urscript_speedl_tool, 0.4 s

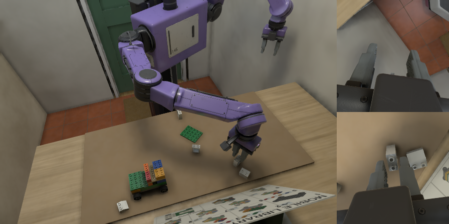R 196 682 421, 0 100 0, 69 0 -73, 22. L 449 579 944, 0 100 0, -85 0 53, 48. Base. Camera 754, -7 71 70, 100 10 0

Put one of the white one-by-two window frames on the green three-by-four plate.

speedl(in_tool([0.000, -0.003, 0.065, 0.00, 0.00, 0.04]), a=5) # right
rq_move(194) # right
speedl(in_tool([0.000, 0.000, 0.000, 0.00, 0.00, 0.00]), a=5) # left
rq_move(123) # left
set_base([0.000, 0.000, 0.000])
